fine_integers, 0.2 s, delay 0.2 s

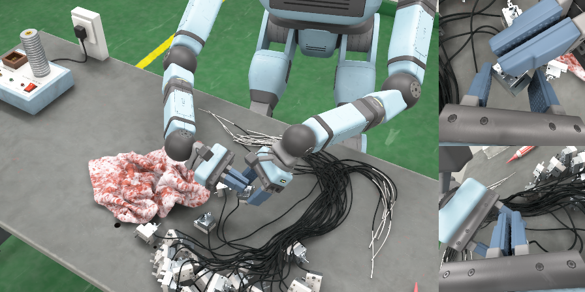R 817 -73 128, 26 92 -29, 91 -34 -26, 5. L 795 -58 87, 38 -57 -73, -81 -59 5, 53. Camera 1585 116 1041, -68 -21 -70, -26 97 -4
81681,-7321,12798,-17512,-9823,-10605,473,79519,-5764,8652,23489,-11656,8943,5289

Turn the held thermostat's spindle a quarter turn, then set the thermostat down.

81688,-7262,12846,-16642,-10579,-10276,0,79479,-5751,8680,23472,-11682,8947,4305
